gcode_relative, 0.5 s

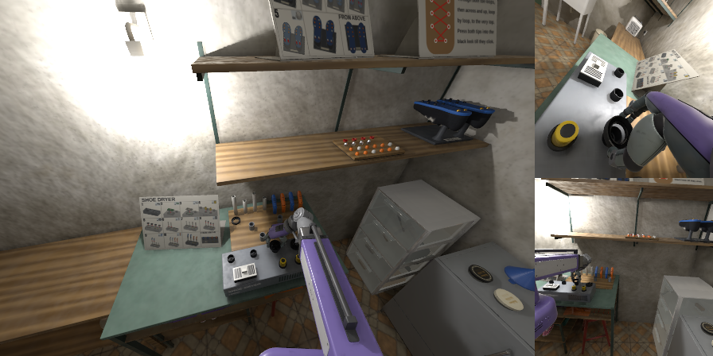R 548 151 132, 0 1 -100, 8 100 1, 52, tips 15 14 122, 24 81 123, 6 80 123, -8 29 70, -17 31 62. Base. Camera 43 174 922, 80 2 -60, 3 -100 0

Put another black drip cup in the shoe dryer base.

G91 G1 X-0.2 Y-1.9 Z-6.7 A0.0 B0.0 C0.0 S49.3
M100 (thumb) 0.0 -2.8 0.8
M100 (index) 0.2 2.1 -1.0
M100 (middle) 0.0 2.4 -0.5
M100 (ring) -0.9 1.6 5.1
M100 (little) -0.5 -0.1 4.2
